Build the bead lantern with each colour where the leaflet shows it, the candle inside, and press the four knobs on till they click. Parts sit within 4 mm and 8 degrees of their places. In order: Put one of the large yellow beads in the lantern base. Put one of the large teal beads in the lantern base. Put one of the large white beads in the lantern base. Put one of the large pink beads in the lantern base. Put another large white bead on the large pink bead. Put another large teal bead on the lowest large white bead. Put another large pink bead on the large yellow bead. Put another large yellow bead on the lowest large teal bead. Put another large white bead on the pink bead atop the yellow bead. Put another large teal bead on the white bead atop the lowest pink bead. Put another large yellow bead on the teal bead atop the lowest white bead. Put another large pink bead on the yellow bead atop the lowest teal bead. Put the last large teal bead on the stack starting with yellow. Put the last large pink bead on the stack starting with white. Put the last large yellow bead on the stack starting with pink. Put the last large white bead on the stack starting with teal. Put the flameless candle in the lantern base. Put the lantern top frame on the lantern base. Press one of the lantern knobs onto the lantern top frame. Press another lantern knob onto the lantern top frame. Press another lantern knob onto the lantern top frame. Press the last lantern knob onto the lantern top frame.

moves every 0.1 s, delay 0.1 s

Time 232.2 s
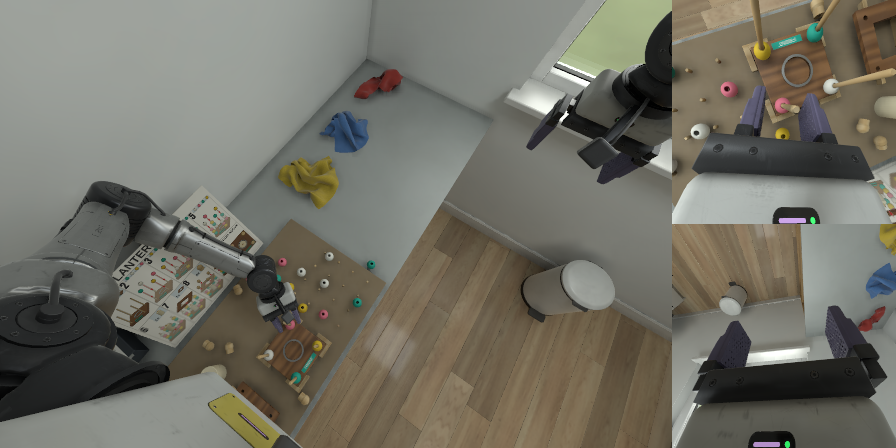C568 R588589311500600500417500556094e607555233 L469705259530575441411500455043e392622304

L508462515499497500500
L514484524499496500500
L519506533500494500500
L523521539500493499500
L523528543500492499500
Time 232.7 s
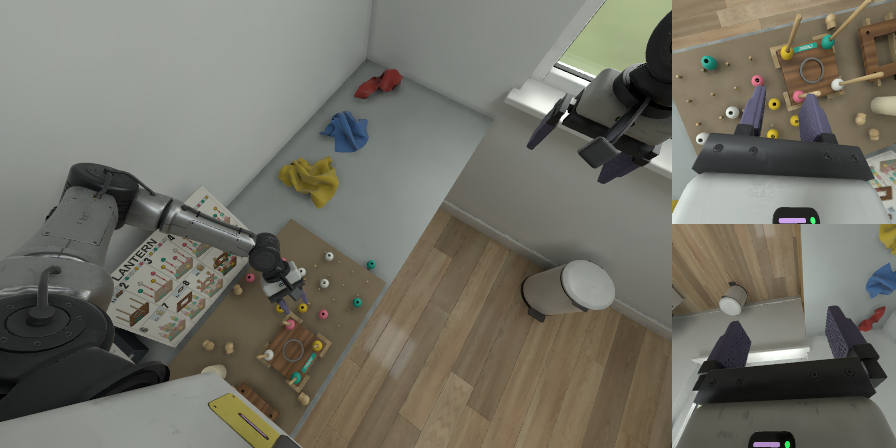C568 R588589311500600500417500556094e607555233 L477700274536574443415500447043e395618308

L524531545500492500500
L525532545500492500500
L524531545500492500500
L523531544501492500500e534519497
L523530542501492500500e537518496
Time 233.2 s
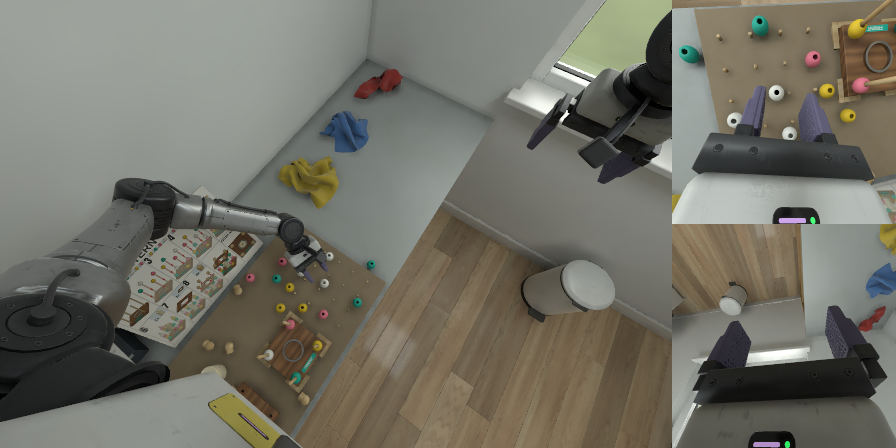C568 R587589311500600500417500556094e607555233 L489715296543574448423500436043e406627307

L521527539501493500500e537518494
L515521529501495501500e529514495
L509513518501496501500e520508497
L504506509
hold
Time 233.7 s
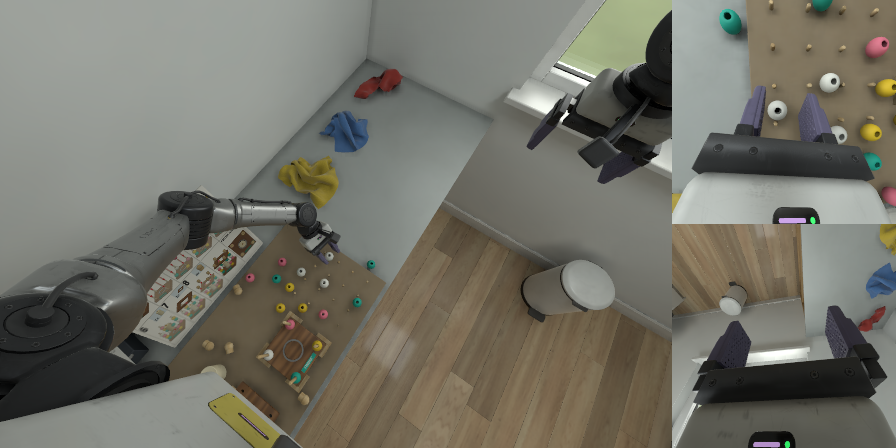C568 R587589311500600500417500556094e607555233 L497726312548574453430500429043e424635305

L500501500
L500500500500500500500
L500500500
L500501500
L500508499
L501515498
L501518498
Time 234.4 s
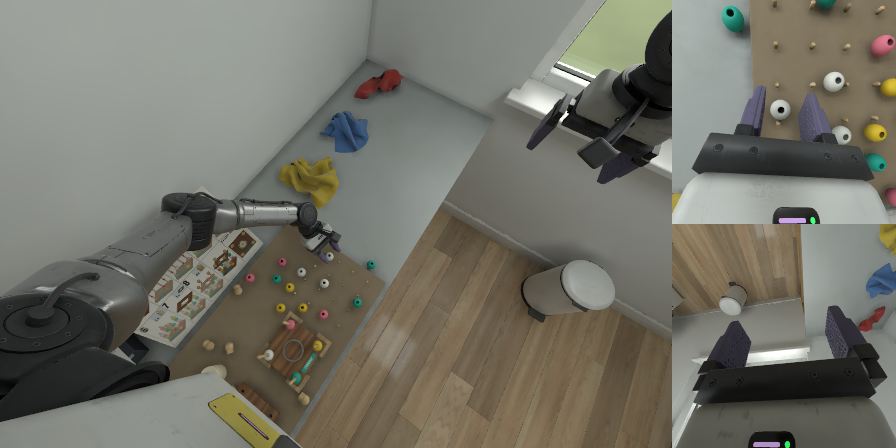C568 R587589311500600500417500556094e607555233 L497728312548574453430500428043e425636304

L501516499500500500479
L500512500
L500508500
hold
hold
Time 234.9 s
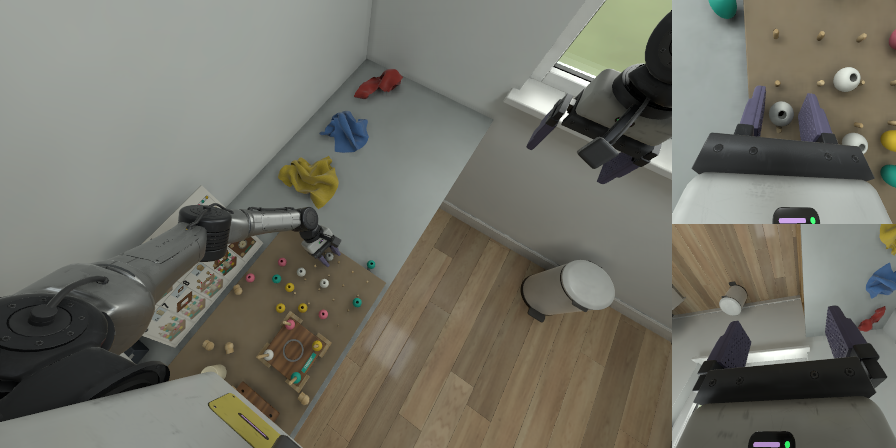C568 R588589311500600500417500556094e607555233 L498736312548574453430500428039e432641300

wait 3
L500500500500500500492
hold
hold
L500492500
L499483499
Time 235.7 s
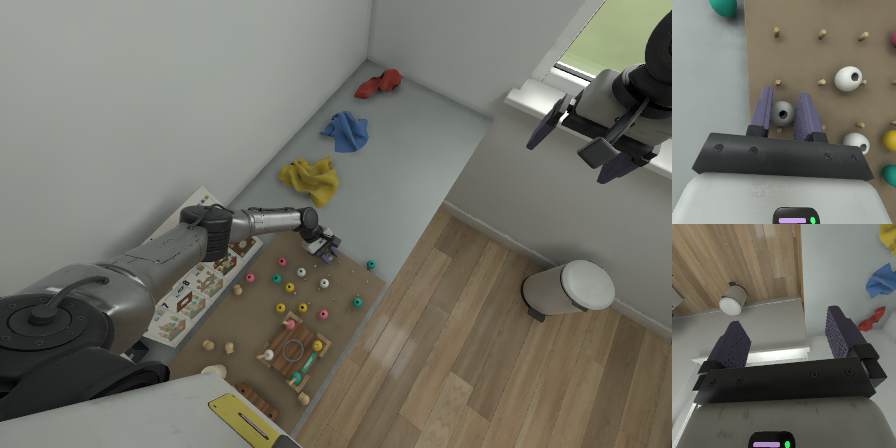C568 R588589311500600500417500556094e607555233 L498735312548574453430500428028e432641300

L495472494500502500500
L491466484500506500500
L484466472500510500500e465477516
L479469462499514500500
L475472455499516500500
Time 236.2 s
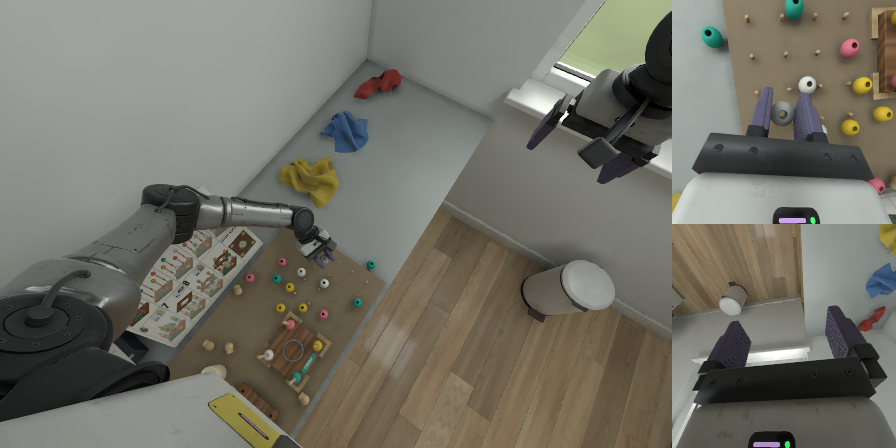C568 R587589311500600500417500556094e607555233 L491718300541575448421500439028e413630308

L474475453499517500500
L473476452499517500500
L474475452499518500500e481485504
L473475452499518500500e485486504
L474476454500517500500e487489502
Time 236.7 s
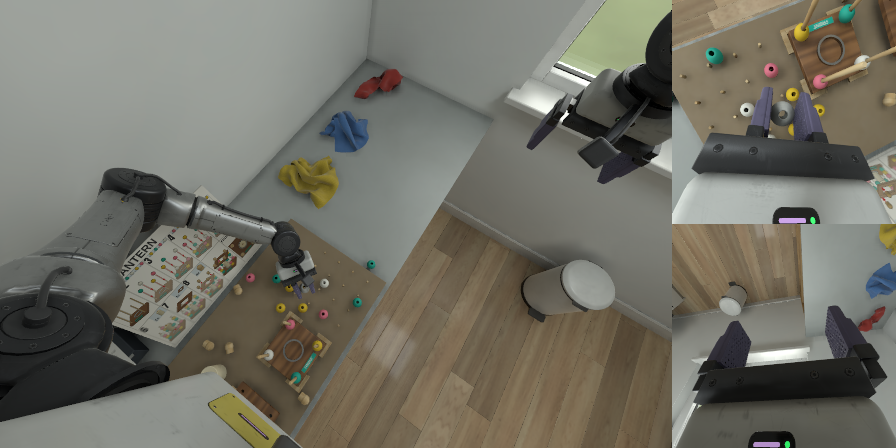C568 R588589311500600500417500556094e607555233 L477704274522574437406500467028e401621310

L474481456500516500500e490493500
L477486460499515500500
L484493471499511500500
L490500482500507500500
L496501492
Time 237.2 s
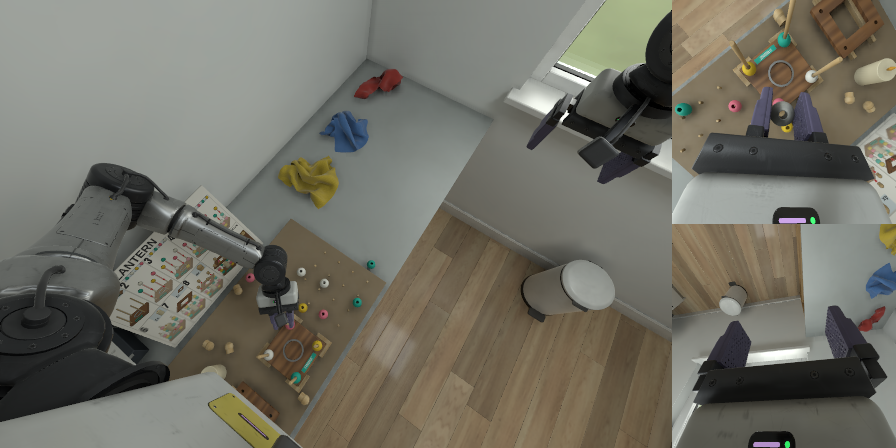C568 R588589311500600500417500556094e607555233 L467698256508575434401501489028e398620309

hold
L500500500
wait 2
L500502500
L500504499
L500506499
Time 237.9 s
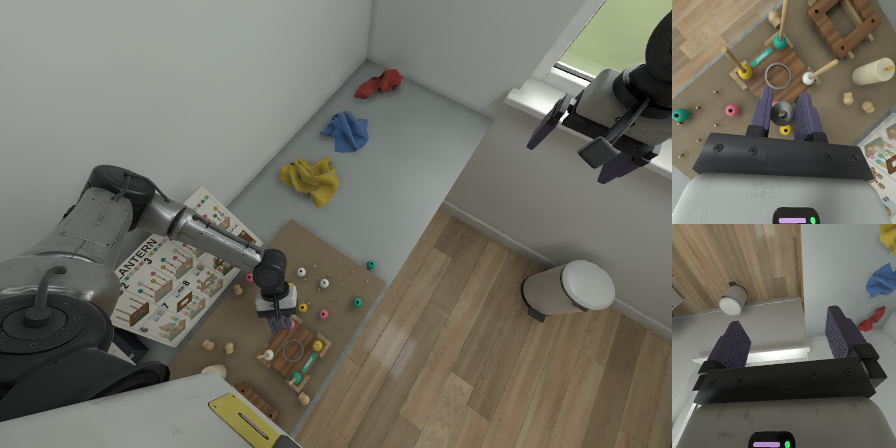C568 R587589311500600500417500556094e607555233 L467698255507575434401501490028e398620309

L500510500
L500516500
L500523500
L500527500
L500529500
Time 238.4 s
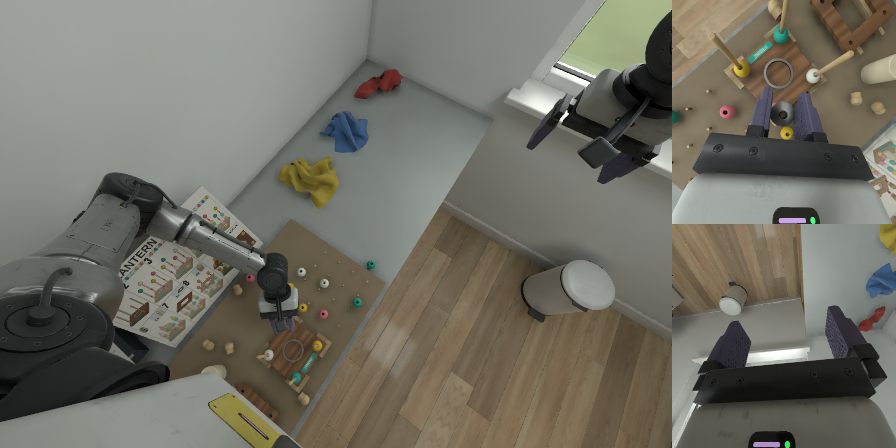C568 R587589311500600500417500556094e607555233 L467709255507574433401501490028e401625306

L500531500
L500530500
L501524500
L500518501500500500512e509508497
L500511501
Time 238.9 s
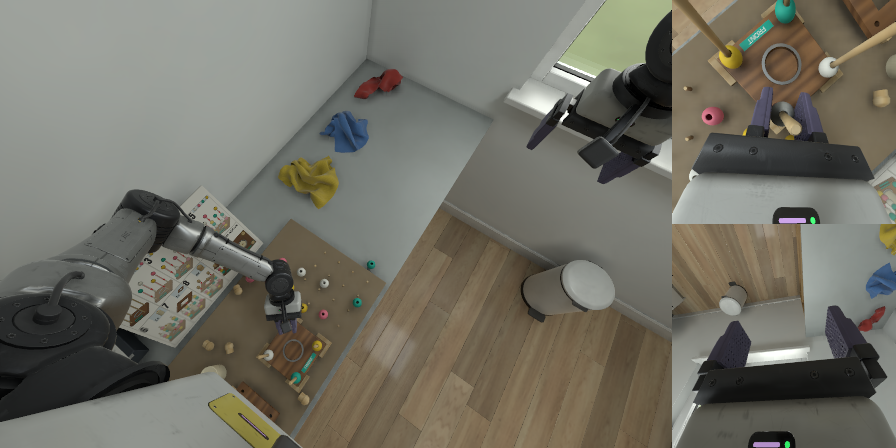C568 R587589311500600500417500556094e607555233 L467722255507574433401501490028e405632302

L500506501
hold
hold
L500500500
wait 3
L499492502500500500503
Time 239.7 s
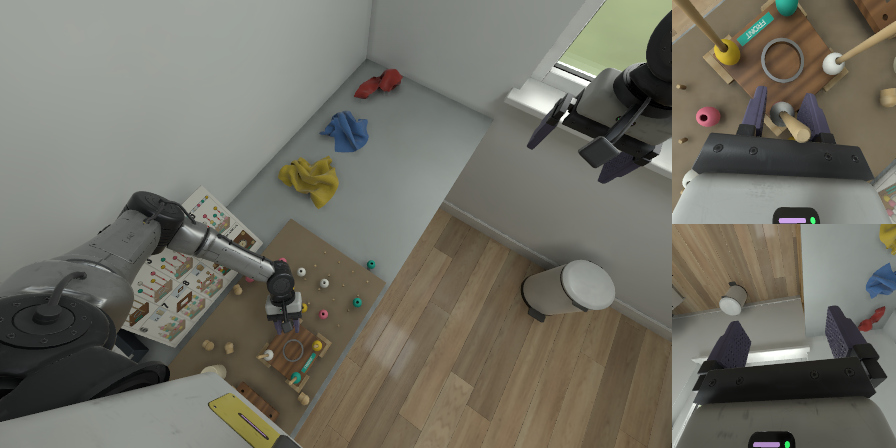C568 R587589311500600500417500556094e607555233 L467724255507574433401501490040e407633302

L498481505
L496467510
L495457512
L493457517
L492467521
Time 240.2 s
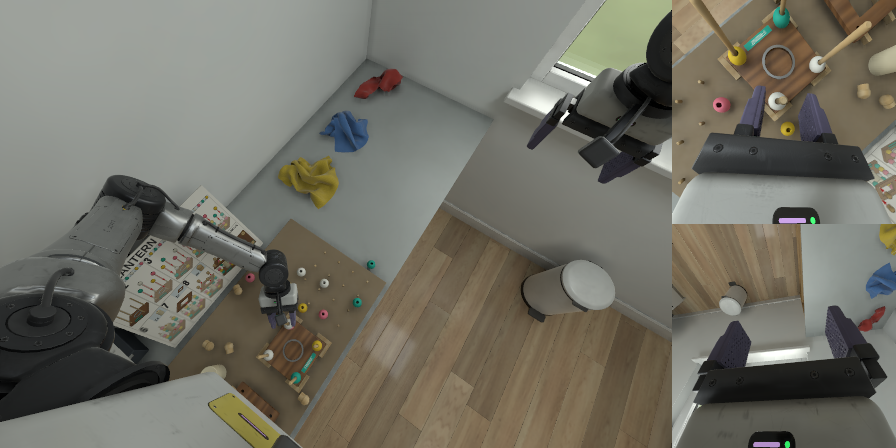C568 R587589311500600500417500556094e607555233 L464707261507575434401501490043e399622308

L490490528
L487513533
L485530538
L485538540e511510498
L485539538e515513498
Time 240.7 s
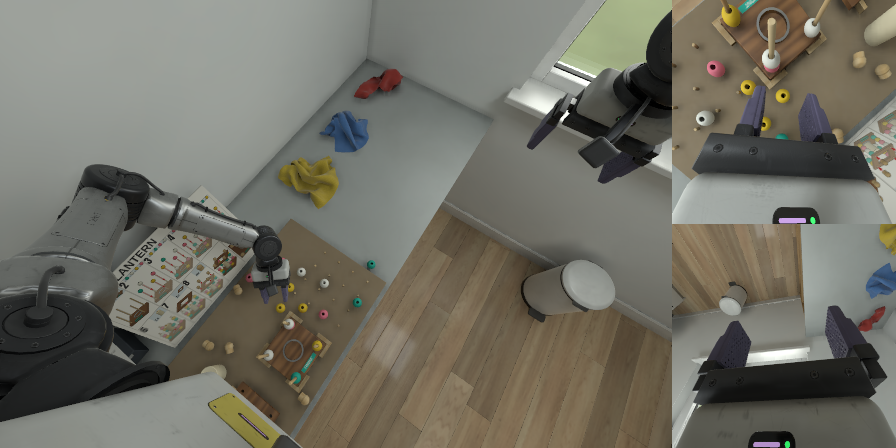C568 R587589311500600500417500556094e607555233 L457714280507574433401501490043e398620308

L486536535
L489527526
L494517517
L497508508
hold
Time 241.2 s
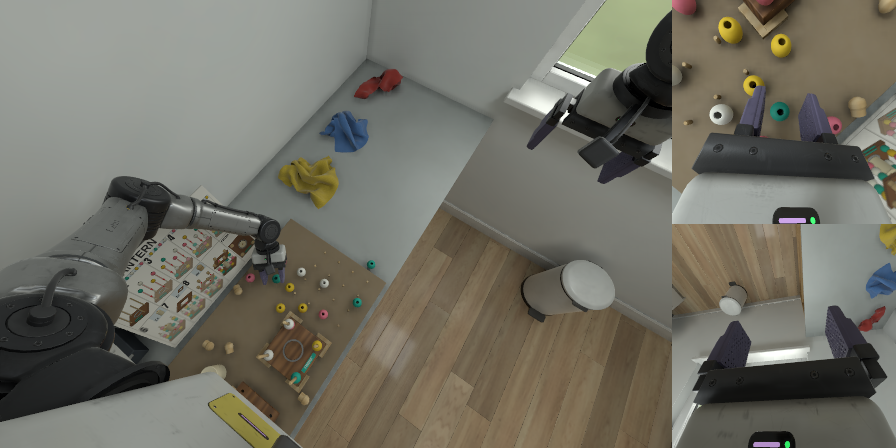C568 R588589311500600500417500556094e607555233 L452727292507574433401501490043e404626307

hold
hold
L501508500500500501497
L501515499
L501517498500500500500
L499515499501500500482
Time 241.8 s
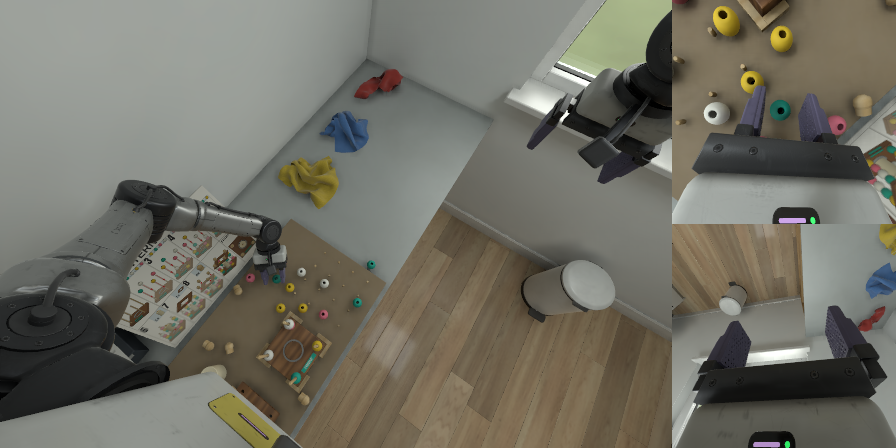C568 R588589311500600500417500556094e607555233 L453730292507574433401500490040e406629306

L500511500
L501508500
hold
hold
L500503499500500500493
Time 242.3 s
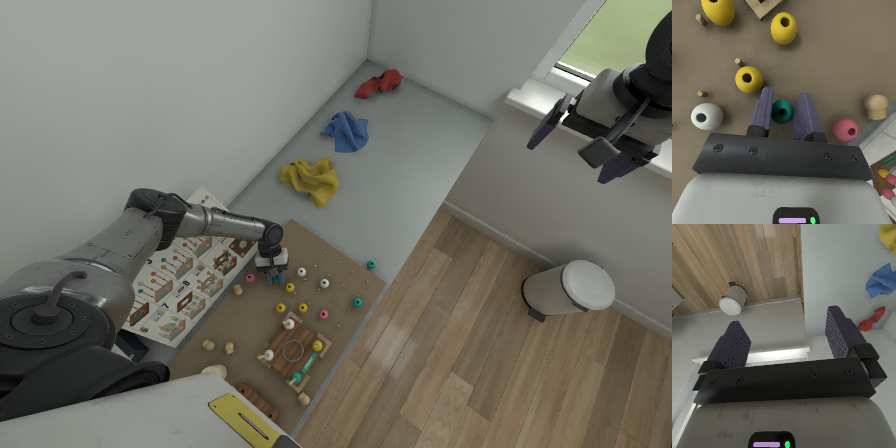C568 R587589311500600500417500556094e607555233 L452735292507574433401500490027e409632304

hold
hold
L500493499
L500482497
L500469491
L500461481e475473511
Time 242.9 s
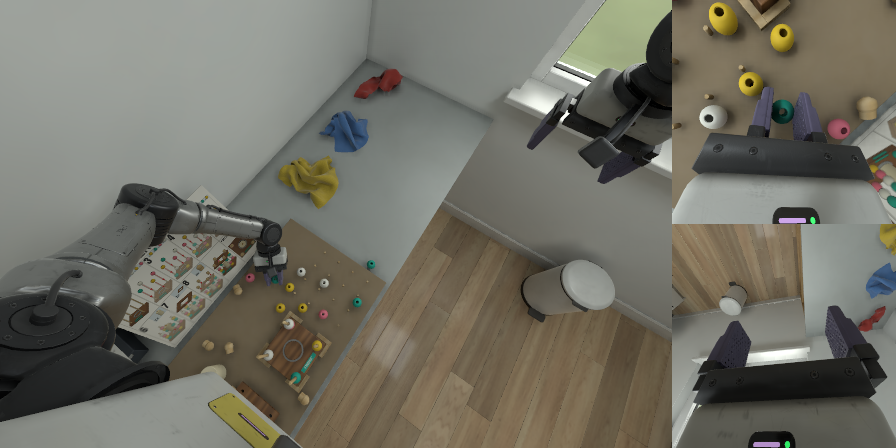C568 R588589311500600500417500556094e607555233 L452729291506575434401500490027e406629305

L499463466
L499468453
L499472444
L499473443
L499474443
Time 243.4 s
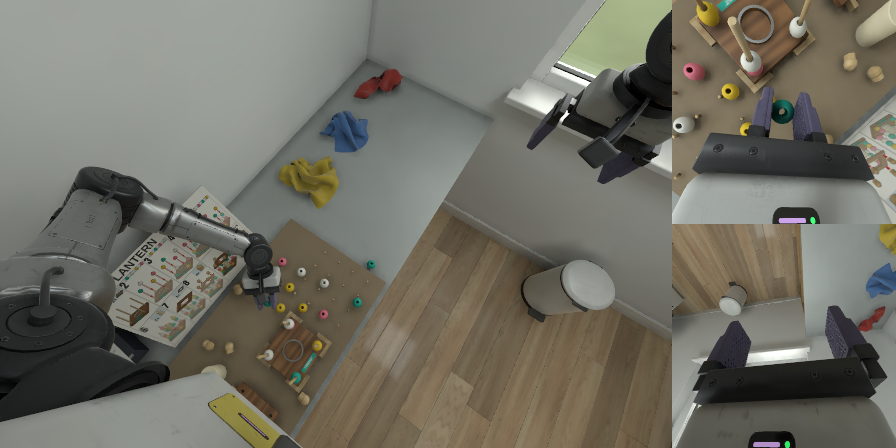C568 R588589311500600500417500556094e607555233 L452710265506575434400500490027e392618307

L499475443
L499476445
L499478449
L499485462e499507494
L500492476e501505496
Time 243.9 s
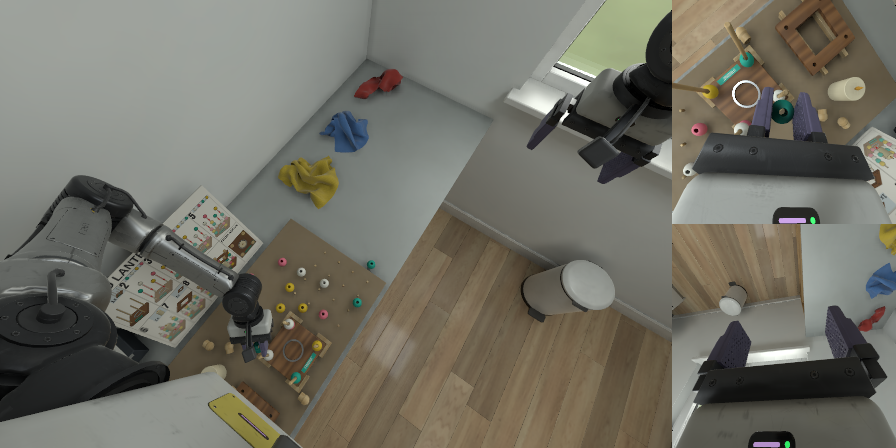C568 R587589311500600500417500556094e607555233 L452699239507574434401500490027e388620303

L500497489e501503498
L500499496
hold
hold
L500502501
